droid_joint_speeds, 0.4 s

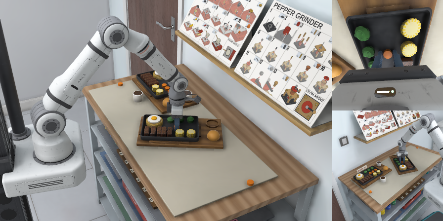R joints -11 37 104 0 39 27, 587 98 896, 0 0 -100, -29 -96 0, 29. Torso joints 519. Base. Camera 181 -1333 1968, 20 81 -55, 97 -24 0

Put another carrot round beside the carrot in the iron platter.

[-0.19, -0.22, 0.01, 0.00, 0.21, 0.19, 0.74, 0.000, 0.000, 0.000, 0.000]
